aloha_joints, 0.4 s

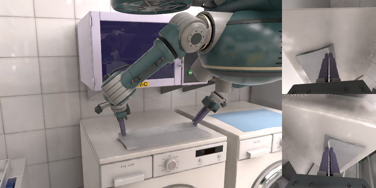R joints 47 42 -77 81 82 -36 -68, 405 -107 44, 30 53 -79, -94 1 -35, 3. L joints 24 47 -34 85 59 -60 -77, 405 263 46, 36 -23 -90, 93 0 37, 3. Torso joints 670. Camera -519 545 394, 91 -36 -18, -37 -93 -1
[0.411, 0.820, -0.586, 1.478, 1.023, -1.048, -1.342, 0.03, 0.825, 0.741, -1.337, 1.421, 1.426, -0.620, -1.193, 0.04, 0.670]

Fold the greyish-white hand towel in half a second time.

[0.411, 0.814, -0.583, 1.460, 1.030, -1.031, -1.360, 0.23, 0.827, 0.730, -1.333, 1.396, 1.441, -0.622, -1.215, 0.22, 0.670]
